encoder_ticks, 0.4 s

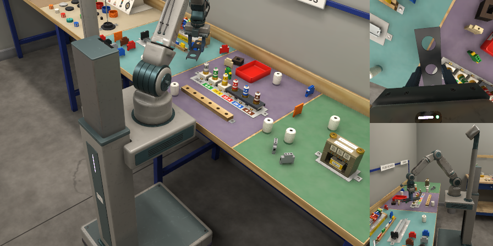R joints -20 35 15 98 -11 48 5, 516 272 125, 1 1 -100, 57 -82 -1, 51. Torso joints 530. Base. Camera -608 -948 968, 52 59 -62, 77 -64 3
1824,2442,2217,3167,1925,2591,2101,51,530,0,0,2048

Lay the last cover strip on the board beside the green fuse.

2024,2382,2307,3293,1871,2546,1665,41,530,0,0,2048
